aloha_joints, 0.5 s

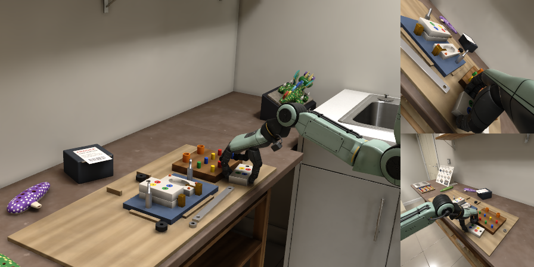R joints -5 -5 107 11 -61 -27, 552 88 835, 14 -8 -99, 87 48 8, 52, tips 20 20 149, 31 91 150, 8 91 149, -14 49 75. Torso joints 713. Base. Camera -459 1140 1477, 71 -62 -33, -64 -76 5
[-0.091, -0.086, 1.871, 0.188, -1.070, -0.478, 0.45, 0.020, 0.020, 0.149, 0.031, 0.091, 0.150, 0.008, 0.091, 0.149, -0.014, 0.049, 0.075, 0.713, 0.000, 0.000, 0.000]

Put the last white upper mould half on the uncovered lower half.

[-0.094, -0.086, 1.894, 0.184, -1.092, -0.471, 0.33, 0.022, 0.048, 0.143, 0.030, 0.075, 0.147, 0.007, 0.077, 0.145, -0.014, 0.051, 0.069, 0.713, 0.000, 0.000, 0.000]
